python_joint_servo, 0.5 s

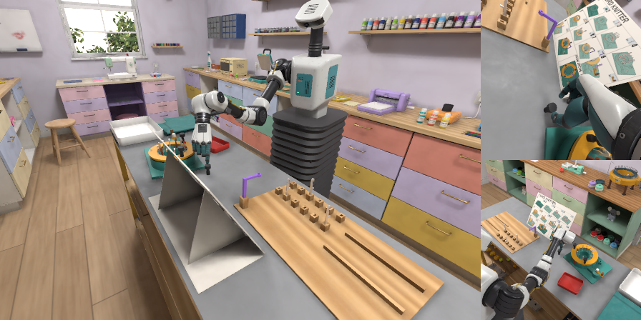R joints 56 -9 70 19 -91 -37, 661 -74 78, 1 2 -100, 67 74 2, 22, tips 15 21 124, 15 73 125, 6 44 74, -10 40 66, -22 39 60. Torso joints 270. Base. Camera 1175 601 504, -64 -61 -46, -70 72 1
arm.servo_j([0.971, -0.158, 1.222, 0.331, -1.588, -0.651])
arm.gripper.move(0.022)
arm.move_thumb(0.015, 0.021, 0.124)
arm.move_index(0.015, 0.073, 0.125)
arm.move_middle(0.006, 0.044, 0.074)
arm.move_ring(-0.010, 0.040, 0.066)
arm.move_little(-0.022, 0.039, 0.060)
torso.move(0.270)
base.move(0.000, 0.000, 0.000)

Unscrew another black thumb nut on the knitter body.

arm.servo_j([0.968, -0.147, 1.438, 0.118, -1.689, -0.299])
arm.move_thumb(0.015, 0.020, 0.124)
arm.move_little(-0.021, 0.040, 0.059)
